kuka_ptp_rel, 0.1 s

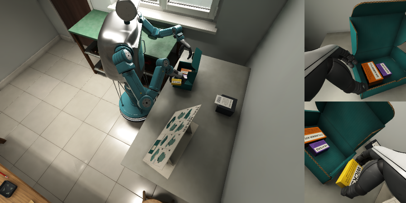R joints 40 43 -45 139 23 -103 63, 424 -188 895, 0 0 -100, 100 -7 0, 70, tips 15 5 124, 21 89 125, 4 90 125. L joints 32 25 -25 115 48 -74 43, 488 72 900, -15 -60 -79, -98 18 6, 57, tips 15 -11 125, 21 -83 125, 4 -83 125. Torso joints 272. Base. Camera 346 -908 1805, -9 51 -86, 100 7 -6

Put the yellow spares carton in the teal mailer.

R: PTP_REL {A1 2.00, A2 -4.19, A3 -2.60, A4 -2.80, A5 -1.92, A6 -1.07, A7 -0.13}
R: GRIP(55.0)
R: SET_thumb({thumb_x 1.8, thumb_y 0.2, thumb_z 0.0})
L: PTP_REL {A1 0.01, A2 0.02, A3 0.02, A4 0.05, A5 0.02, A6 -0.02, A7 0.02}
